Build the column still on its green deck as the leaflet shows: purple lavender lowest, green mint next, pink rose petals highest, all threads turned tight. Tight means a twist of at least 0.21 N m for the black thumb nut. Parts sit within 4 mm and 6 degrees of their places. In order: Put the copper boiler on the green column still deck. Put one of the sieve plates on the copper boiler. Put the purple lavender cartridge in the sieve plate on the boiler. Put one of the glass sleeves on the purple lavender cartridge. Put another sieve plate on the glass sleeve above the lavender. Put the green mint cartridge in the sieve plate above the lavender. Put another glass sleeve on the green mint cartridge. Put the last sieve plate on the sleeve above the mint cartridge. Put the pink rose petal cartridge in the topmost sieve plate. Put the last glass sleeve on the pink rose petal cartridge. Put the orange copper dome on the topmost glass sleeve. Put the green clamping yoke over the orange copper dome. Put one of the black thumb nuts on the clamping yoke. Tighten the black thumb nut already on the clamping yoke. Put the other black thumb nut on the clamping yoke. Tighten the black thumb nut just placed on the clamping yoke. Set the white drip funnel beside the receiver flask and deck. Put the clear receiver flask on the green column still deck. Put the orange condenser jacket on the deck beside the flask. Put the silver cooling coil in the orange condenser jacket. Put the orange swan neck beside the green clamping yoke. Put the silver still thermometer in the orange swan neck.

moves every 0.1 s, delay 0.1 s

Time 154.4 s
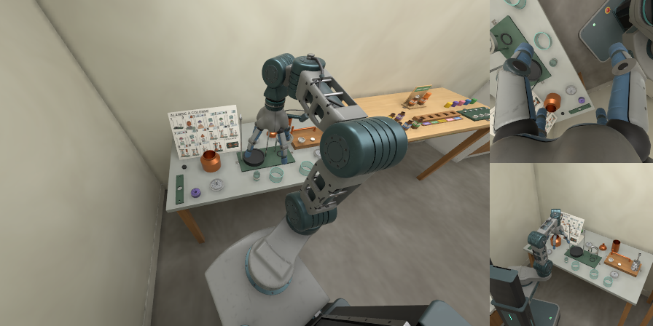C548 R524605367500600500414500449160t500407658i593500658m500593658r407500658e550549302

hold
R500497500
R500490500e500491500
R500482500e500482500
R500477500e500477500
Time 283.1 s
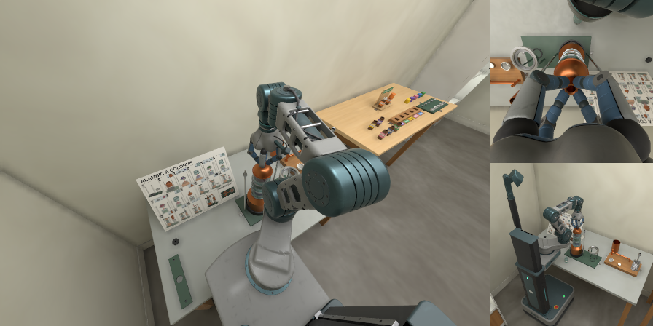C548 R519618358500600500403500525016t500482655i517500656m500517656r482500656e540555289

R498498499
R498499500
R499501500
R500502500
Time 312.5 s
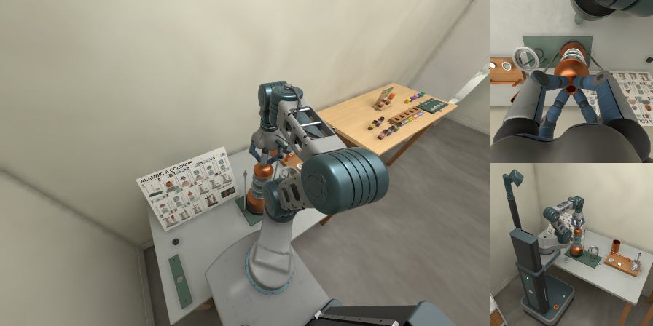C548 R521618359500600500403500525016t500482656i517500656m500517656r482500656e540555289

R500501500i459498465m501462472r540498467
R500502500t500521488i459498466m501462472r540498467
R500502500i459498466m501462472r540498467
R500501501i459498466m501463472r540498467
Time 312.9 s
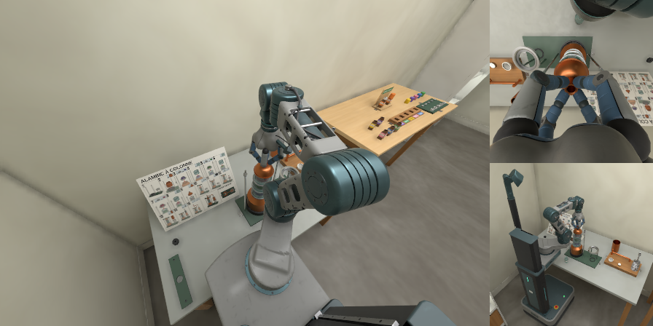C548 R521618359500600500403500525016t500482656i517500656m500517656r482500656e540555289

R500501501i459498466m501463472r540498467
R501500499i459498465m501462471r540498467
R502499498i459498465m501462471r540498467
Ri459498465m501462471r540498467
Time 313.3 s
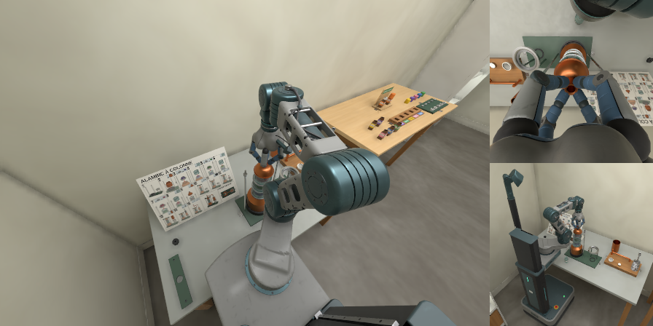C548 R521618359500600500403500525016t500482656i517500656m500517656r482500656e540555289

R500498499i459498465m501462471r540498467
R500499499i459498465m501462471r540498467
R500500499i459498466m501462472r540498467
R500501499i459498466m501462472r540498467
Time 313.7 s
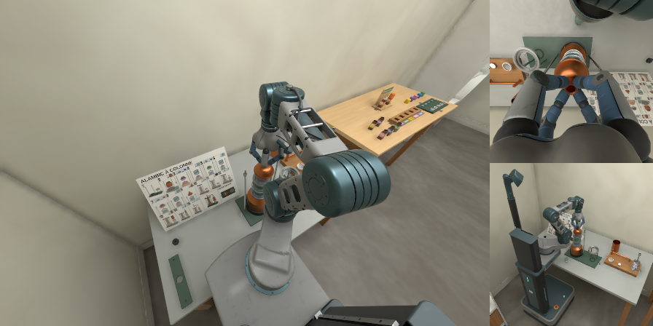C548 R521618358500600500403500525016t500482656i517500656m500517656r482500656e540555289

Ri459498466m501462472r540498467
Ri459498465m501462471r540498467
Ri459498465m501463471r540498467
Ri459498466m501463472r540498467
R500502500i459498466m501462472r540498467
R500504500i459498465m501462471r540498467
R501505500i459498465m501462471r540498467
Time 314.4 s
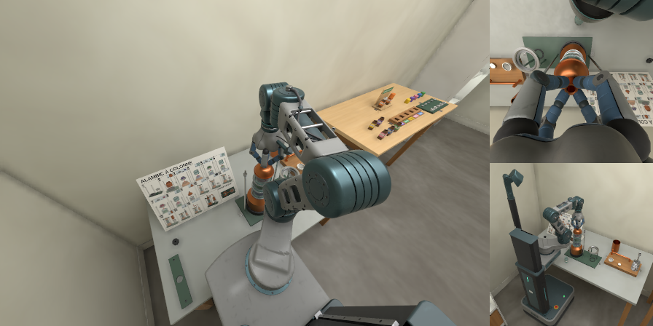C548 R521618358500600500403500525016t500482656i517500656m500517656r482500656e540555288

R501506500i459498465m501462471r540498467
R500499500i459498465m501462471r540498466
Rt500521488i459498465m501462471r540498466
Ri459498465m501462471r540498466
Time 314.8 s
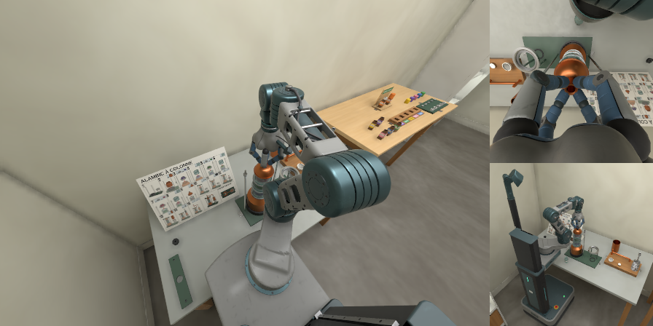C548 R521618358500600500403500525016t500482656i517500656m500517656r482500656e540555288

Ri459498465m501462471r540498466
R501500500i459498465m501462471r540498466
Ri459498465m501462471r540498466
R500500499i459498465m501462471r541498466
R499500499i459498465m501462471r541498466
R497500499i459498465m501462471r541498466
R496500499i459498465m501462471r541498466
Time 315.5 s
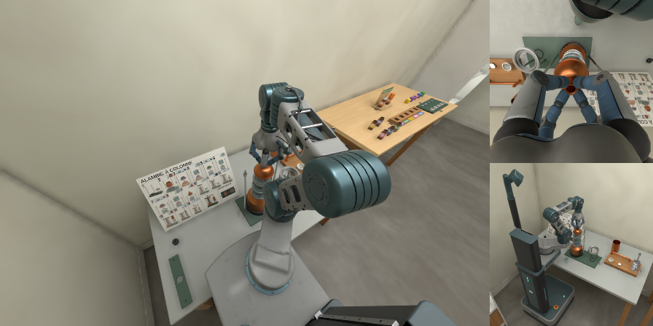C548 R521618358500600500403500525016t500482656i517500656m500517656r482500656e540555288

R496500500i459498465m501462471r541498466
R497500500i459498465m501462471r541498466
R497500500i459498465m501462471r541498466
R496500499i459498465m501462471r541498466
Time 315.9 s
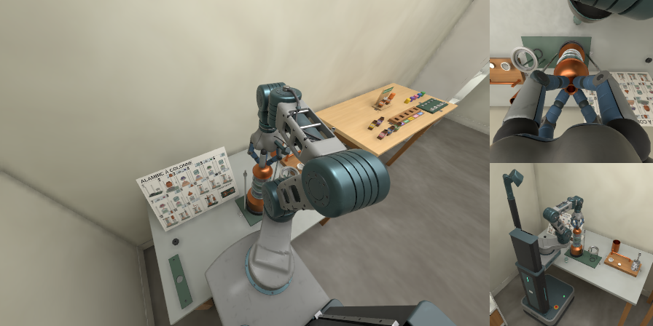C548 R519618358500600500403500525016t500482656i517500656m500517656r482500656e540555289

Ri459498465m501462471r541498466
R498500500i459498465m501462471r541498466
Ri459498465m501462471r541498466
Ri459498465m501462471r541498466
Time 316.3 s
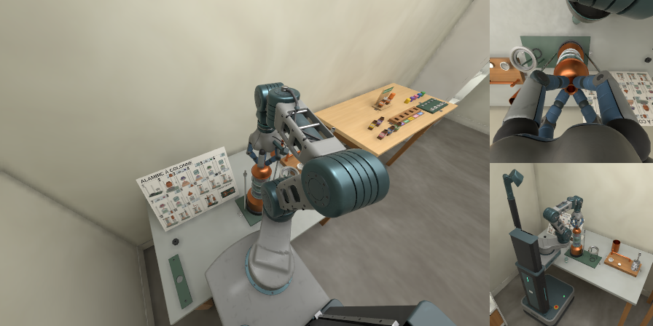C548 R518618358500600500403500525016t500482656i517500656m500517656r482500656e540555289

Ri459498465m501462471r541498466
Ri459498465m501462471r541498466
R499500499i459498465m501462471r541498466
Ri459498465m501462471r541498466
Ri459498465m501462471r541498466
Ri459498465m501462471r541498466
R501500501i459498465m501462471r541498466
R502500501i459498465m501462471r541498466
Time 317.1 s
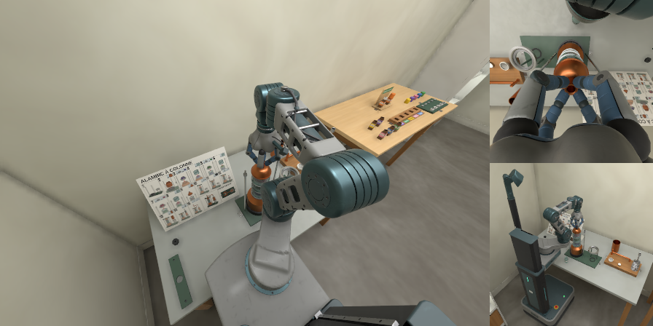C548 R518618357500600500403500525016t500482656i517500656m500517656r482500656e540555289

R503500501i459498465m501462471r541498466
R502500501i459498465m501462471r541498466
R501500501i459498465m501462471r541498466
Ri459498465m501462471r541498466
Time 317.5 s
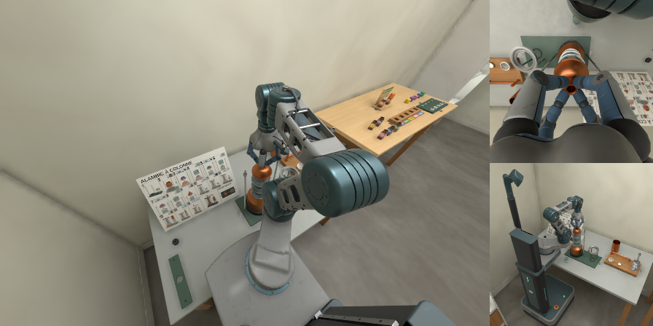C548 R519618358500600500403500525016t500482656i517500656m500517656r482500656e540555289

Ri459498465m501462471r541498466
Ri459498465m501462471r541498466
Ri459498465m501462471r541498466
Rt500512494i474498483m501477486r525498484
Rt500501500i497500499m500498499r503500499
Rt500498500i502500500m500502500r498500500
Rt500496500i504500500m500504500r496500500
R500501500t500492500i508500500m500508500r492500500
Rt500490500i510500500m500510500r490500500
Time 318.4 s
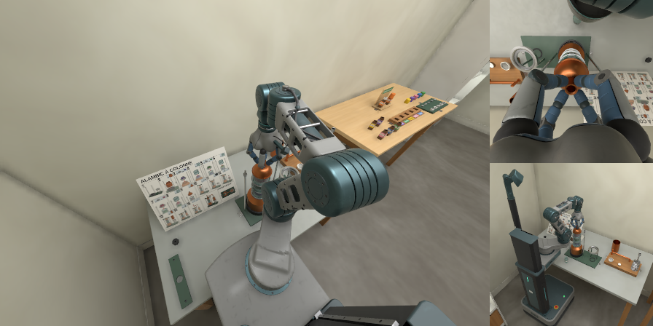C548 R519618358500600500403500525024t500478656i521500656m500521656r479500656e540555289

Rt500494501i507500501m500507501r493500501
hold
hold
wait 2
R500486500t500489500i511500500m500511500r489500500
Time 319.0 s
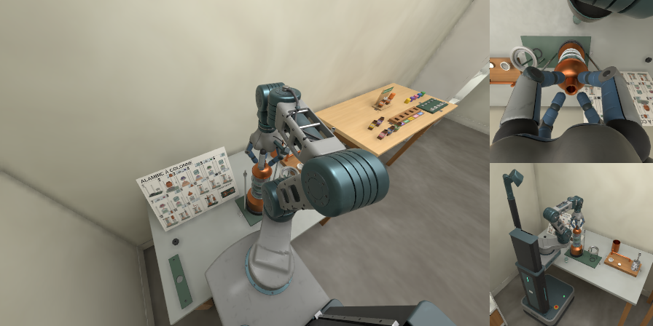C548 R519618358500600500403500525039t500471657i529500657m500529657r471500657e540555289

R499472500t500477500i523500500m500523500r477500500e505498504
R496472500t500478500i522500500m500522500r478500500e522494511
R493479499t500487500e527491515
R493481498e518493512
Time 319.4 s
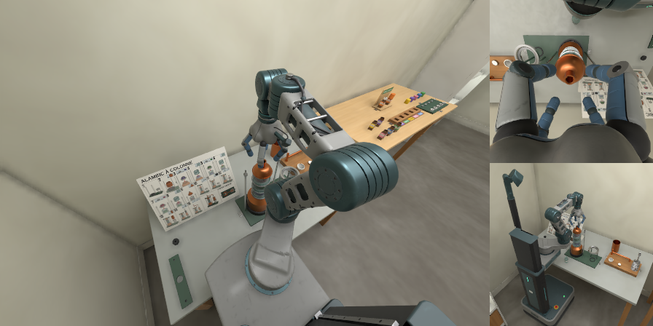C548 R518609358500600500403500525081t500449657i549500658m500549658r451500657e544554291

R489481498e508496509
R476486495
R462493493
R453503490
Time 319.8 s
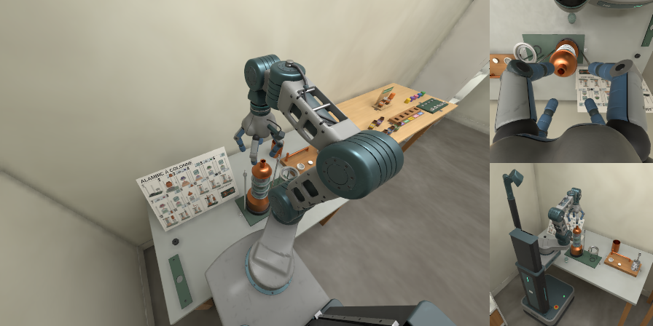C548 R510602356500600500403500525086t500447658i553500657m500553657r447500657e548552296

R450513488
R451520486e493498521
R452523486e487499518
R454526485e480501511
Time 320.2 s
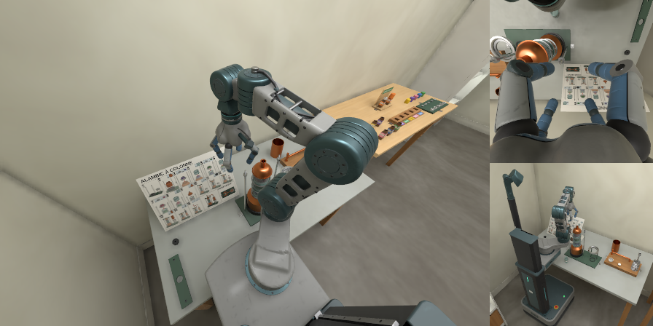C548 R489608351500600500403501525087t500447658i553500657m500553657r447500657e544551303

R454527482
R456528480500506501500
R459529480500512501500
R460530478500516501500
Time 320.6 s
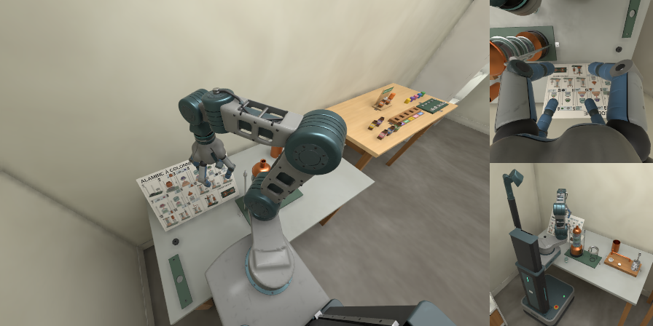C548 R470620343501600500405501531087t500447658i553500657m500553657r447500657e534551309

R461530476500519501500
R463530474500521501500
R465530472500521501500
R466531470499521501500
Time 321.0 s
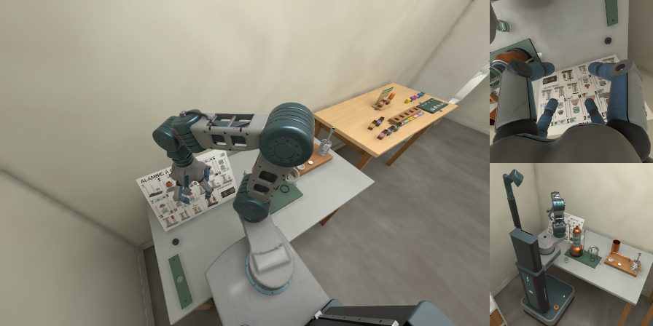C548 R453633333501600501417500556087t500447658i553500657m500553657r447500657e521550312

R468531468499521501500
R470532467500520502500
R472532465500520502500
R475531463499521501500
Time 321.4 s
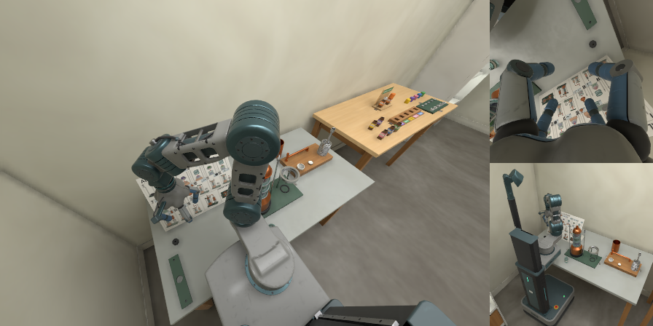C548 R440646319501600501438500578087t500447658i553500657m500553657r447500657e505549312

R477531462499521501500
R480532460500520501500
R483532459500520501500e459503487
R488532457499521501500e462505487
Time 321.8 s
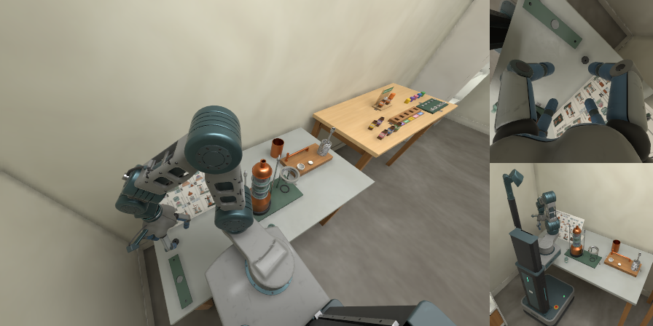C548 R429662300501600501467499595087t500447658i553500657m500553657r447500657e483549306

R494532457499521501500e465507483
R500533456499521501500e469509480
R505534457499520501500e473511478
R510536463499520501500e475514476
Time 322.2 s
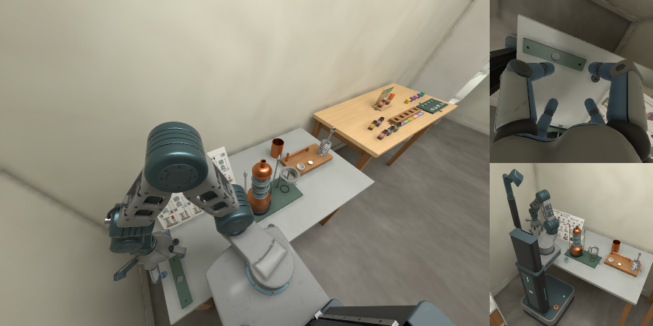C548 R428674284501600501494499600087t500447658i553500657m500553657r447500657e471552299

R512537470499519501500e478516476
R510533481499516501500e481517480
R506527491499512500500
R503516498498506500500
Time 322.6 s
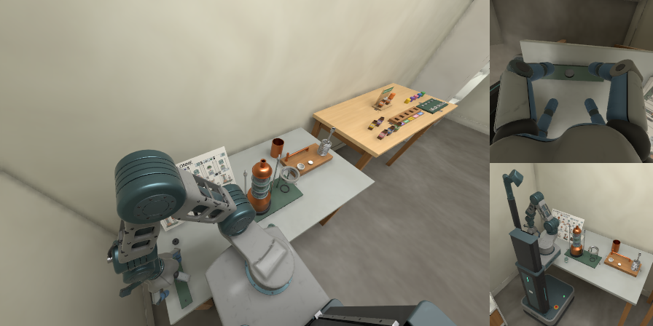C548 R432688273500600502519498598087t500447658i553500657m500553657r447500657e461558289

hold
R501500501
hold
R500502500t500505500i495500500m500495500r505500500
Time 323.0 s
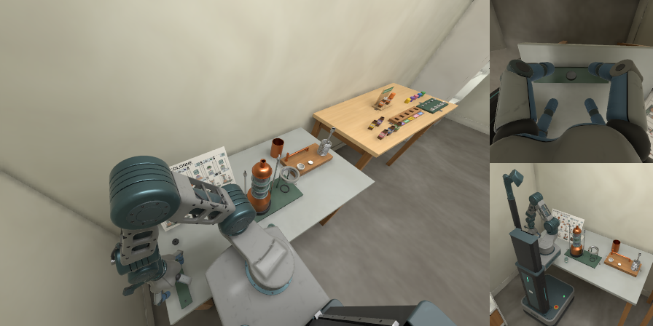C548 R432691272500600500522500597087t500447658i553500657m500553657r447500657e458560287

R501512500
R502524500500501500500t500505500i495500500m500495500r505500500
R502529500i496500499m500496499r504500499
R501526501t500508498i488500498m500488498r512500498
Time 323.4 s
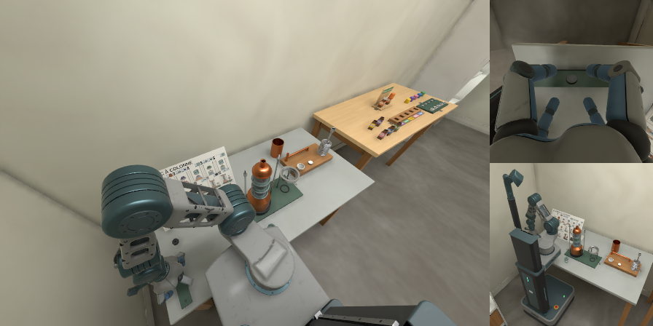C548 R433698272501600500523500597077t500452658i548500657m500548657r452500657e454564285

R500515501500500501500t500501500i499500500m500499500r501500500
R500505500t500499500
Rm500505501
hold
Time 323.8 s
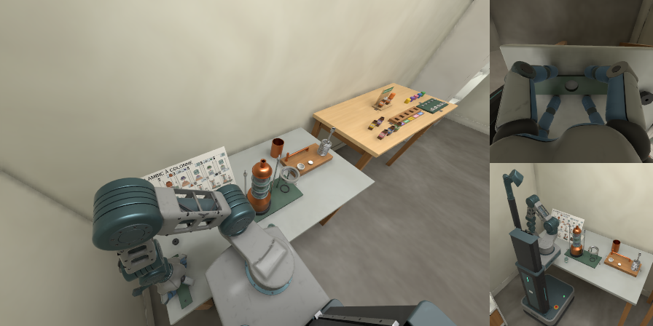C548 R433704273500600500523500597072t500454657i545500657m500545657r455500657e449569282

Rt500504500i496500500m500496500r504500500
Rt500511500i489500500m500488500r511500500
Rt500511500i489500500r511500500
Rt500511500i489500500m500488500r511500500
Rt500504499i495500499m500494499r505500499
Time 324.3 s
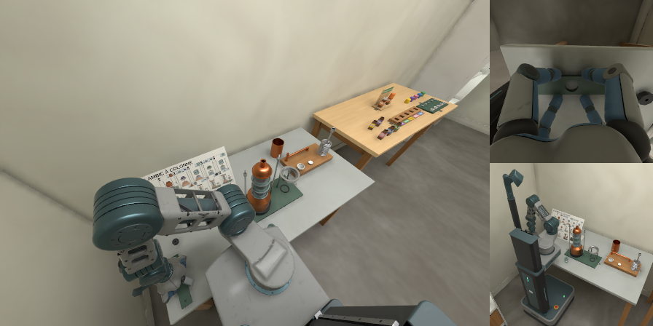C548 R433704272500600500523500597055t500463657i537500657m500537658r463500657e449569282

Rt500507498i490500497m500489497r510500497
R501500501t500507498i489500497m500488496r511500497
R500489501500498500500t500508498i488500497m500488496r511500497
R498475502500496500500t500509497i487500496m500486495r512500496
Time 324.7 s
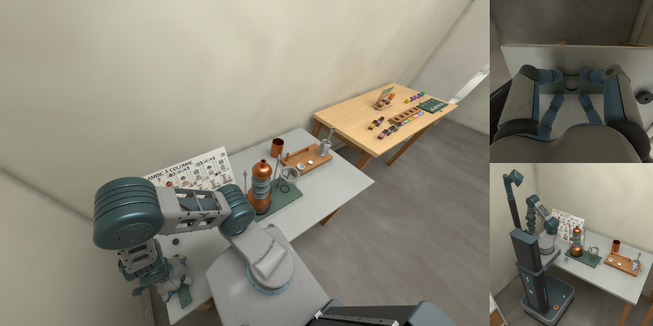C548 R433702273500600500522500598049t500466657i534500657m500534657r466500657e451567283

R494463507500491500500t500510497i486500495m500485495r514500495
R490457515500486500500i484500494m500484494r515500494
R487457524500484500500t500511496i483500494m500483494r516500494
R487460532500483499500t500512496i482500493m500482493r517500494
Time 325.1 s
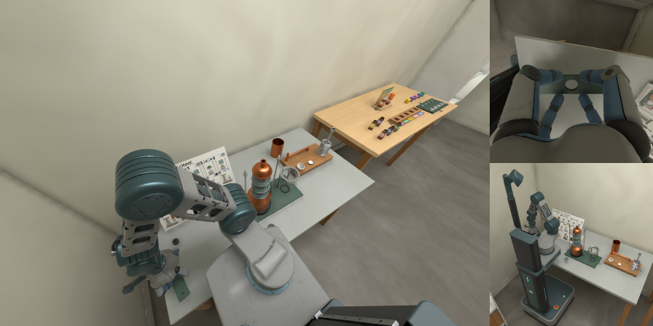C548 R430687277499600500507500600049t500466657i534500657m500534657r466500657e460559290

R491464537500483499500t500513495i481500492m500480492r519500493
R495466540500483500500t500514495i479500492m500479492r520500492
R502468541501483500500i478500491m500478491r521500491
R508469541501483500500t500515494i477500490m500477490r522500491
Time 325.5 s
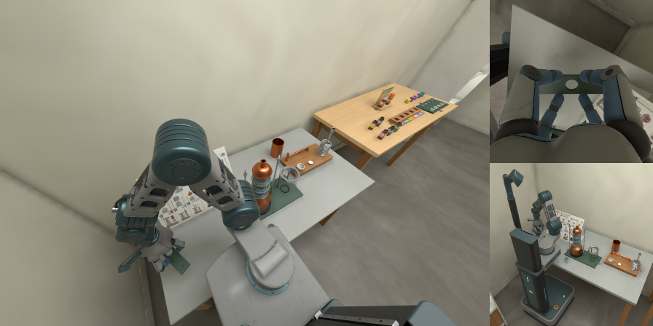C548 R427671293500600499481500598049t500466657i534500657m500534657r466500657e472553304

R513470541500483500500t500516494i476500490m500476490r523500490
R518471540500483500500t500517493i475500489m500474489r525500489
R522472539501483500500t500518493i474500488m500473488r526500489
R524473537501483499500t500519492i472500487m500472487r527500488
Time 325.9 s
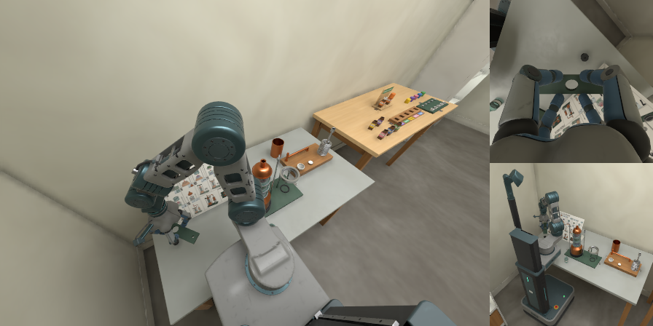C548 R433659310499600500457500590048t500466657i534500657m500534657r466500657e489550313

R526473536501483499500i471500487m500471487r528500487
R527473536500483499500t500520492i470500486m500470486r529500487
R529473535500483500500t500521491i469500485m500469485r530500486
R530473534500483500500t500522491i468500484m500468484r531500485
